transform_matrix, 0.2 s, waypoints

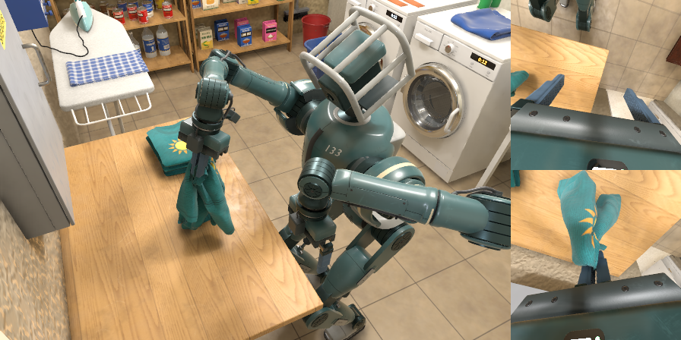R 474 -1 288, 27 0 -96, -54 83 -15, 5. L 319 267 221, 0 0 -100, 0 100 0, 110. Base. Camera 641 690 928, -31 -67 -68, -91 42 0
right matrix: -0.801 -0.537 0.265 0.474 -0.558 0.830 -0.002 -0.001 -0.219 -0.150 -0.964 0.288; gripper: 0.005
left matrix: -1.000 0.000 0.000 0.319 0.000 1.000 0.000 0.267 0.000 0.000 -1.000 0.221; gripper: 0.110
base: 0.000 0.000 0.000

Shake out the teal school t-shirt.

right matrix: -0.802 -0.536 0.266 0.474 -0.557 0.831 -0.004 -0.001 -0.218 -0.151 -0.964 0.288; gripper: 0.000
